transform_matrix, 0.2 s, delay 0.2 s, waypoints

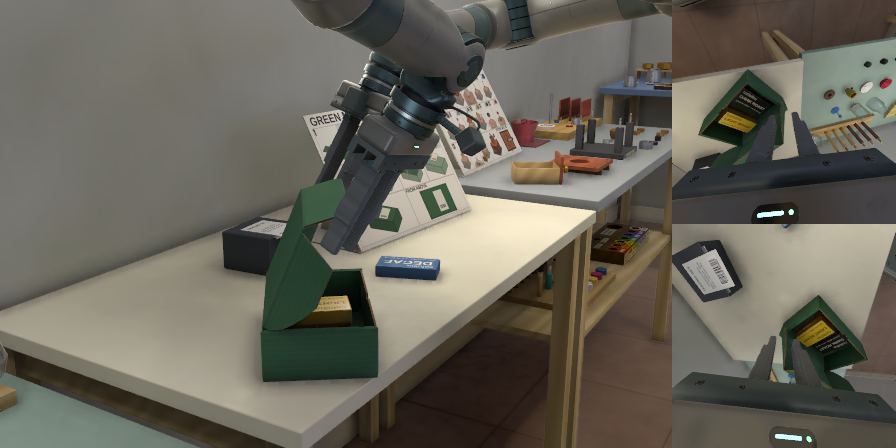R 642 -60 982, 35 32 -88, -85 49 -16, 29. L 508 215 986, 48 10 -87, 11 98 18, 30. Base. Camera 130 1098 1278, 38 -88 -27, -92 -39 -2
right matrix: -0.382 -0.853 0.354 0.642 -0.808 0.495 0.321 -0.060 -0.449 -0.163 -0.879 0.982; gripper: 0.029
left matrix: -0.872 0.115 0.476 0.508 0.184 0.978 0.101 0.215 -0.453 0.176 -0.874 0.986; gripper: 0.030
base: 0.000 0.000 0.000

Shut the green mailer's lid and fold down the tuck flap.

right matrix: -0.361 -0.858 0.365 0.645 -0.810 0.482 0.333 -0.058 -0.462 -0.175 -0.870 0.982
left matrix: -0.872 0.117 0.475 0.505 0.188 0.977 0.105 0.212 -0.452 0.181 -0.874 0.984
base: 0.000 0.000 -0.001
